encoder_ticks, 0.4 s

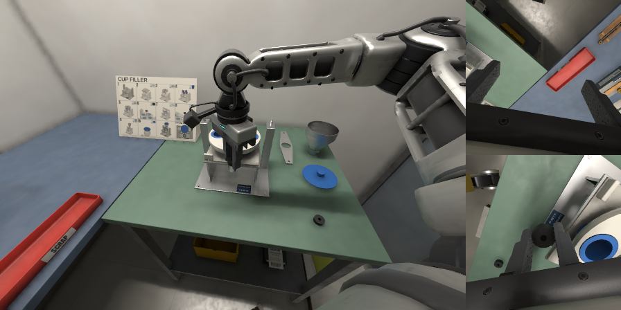R joints 112 40 -104 111 -74 85 -34, 399 -142 188, 0 0 -100, 98 20 0, 28. L joints -14 143 63 94 -32 111 -127, 287 184 475, 0 0 -100, 0 100 0, 110. Torso joints 426. Base. Head -22 40. Camera 119 -31 458, 71 -28 -64, -37 -93 0
3325,2508,870,3311,1205,3018,1666,28,1883,3671,2762,3119,1688,3306,604,110,426,0,0,2048,1802,2503

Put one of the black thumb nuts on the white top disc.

3325,2500,922,3169,1225,3102,1136,22,1884,3672,2762,3117,1688,3307,604,110,425,0,0,2048,1801,2503
